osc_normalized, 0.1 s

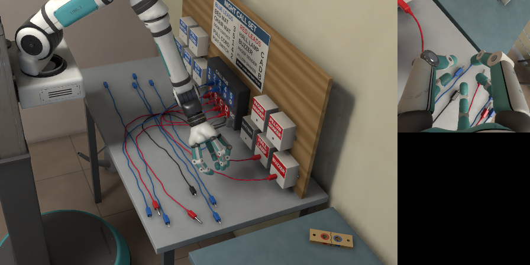R 499 -409 125, 18 -65 -74, -97 -1 -22, 49, tips 0 -33 147, 32 -10 147, 19 26 147, -19 27 146, -31 -11 147. Base. Camera -97 -1507 1201, 35 72 -60, 92 -40 5

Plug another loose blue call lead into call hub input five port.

[-0.033, -0.002, -0.031, 0.009, 0.001, -0.108, 0.37, 0.000, 0.000, 0.000, 0.000, 0.000, 0.000, 0.000, 0.000, 0.000, 0.000, 0.000, 0.000, 0.000, 0.000, 0.000, 0.000, 0.000, 0.000]
